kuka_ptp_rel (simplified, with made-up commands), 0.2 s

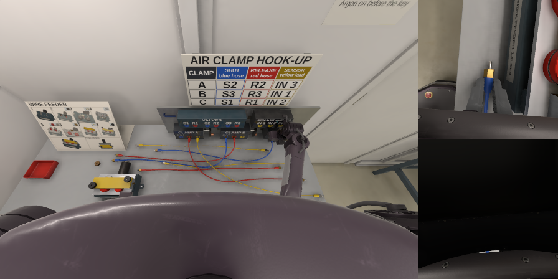R joints 8 2 25 81 -18 -72 -6, 523 -372 63, 29 0 -96, -1 -100 0, 22. L joints -54 12 12 114 1 -53 95, 188 396 17, 16 29 -94, 99 1 17, 13. Torso joints 934. Base. Head 0 60. Camera 119 0 778, 50 0 -87, 0 -100 0

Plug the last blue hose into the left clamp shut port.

R: PTP_REL {A1 -0.55, A2 -0.87, A3 0.73, A4 2.78, A5 -0.70, A6 -2.00, A7 0.06}
L: PTP_REL {A1 -1.50, A2 -0.31, A3 1.20, A4 2.71, A5 -1.54, A6 -0.92, A7 -0.20}
L: GRIP(0.3)
